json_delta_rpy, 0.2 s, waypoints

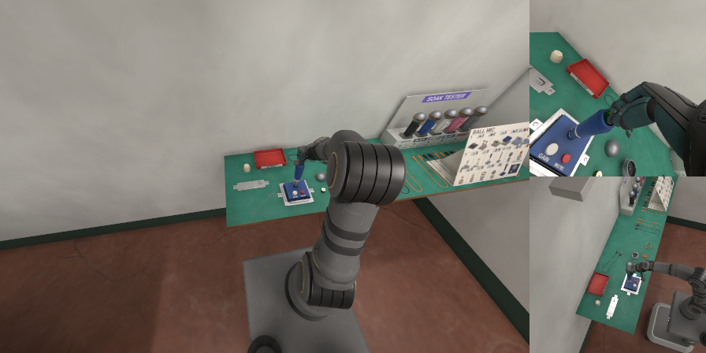R 513 -110 996, 7 -2 -100, 100 -3 7, 0, tips 12 34 105, 20 45 106, 5 45 105. Base. Camera 14 144 1558, 62 -12 -78, -18 -98 0

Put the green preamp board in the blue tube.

{"arm": {"position": {"x": -0.1, "y": 0.2, "z": -0.2}, "thumb": {"thumb_x": 0.0, "thumb_y": -1.0, "thumb_z": 0.0}, "index": {"index_x": 0.0, "index_y": 0.1, "index_z": 0.1}}, "base": {"forward": 0.0, "left": -0.1, "turn_left": 0.0}}
